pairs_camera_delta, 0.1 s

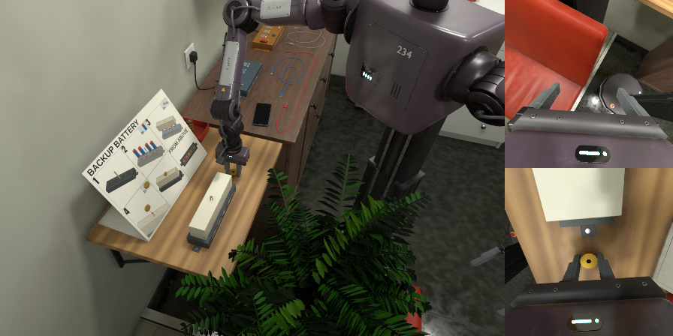R -69 15 1346, 0 68 73, -95 -22 20, 31. L 556 276 863, -57 59 58, -11 -75 65, 110. Base. Camera 1879, 1 -68 -74

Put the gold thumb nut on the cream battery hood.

R: position x=+0 y=-4 z=-4 grip=-30 | L: position x=+0 y=+0 z=+0 rotation rx=-0.1 ry=+0.0 rz=+0.0 | base forward=+0 left=+0 turn_left=+0.0
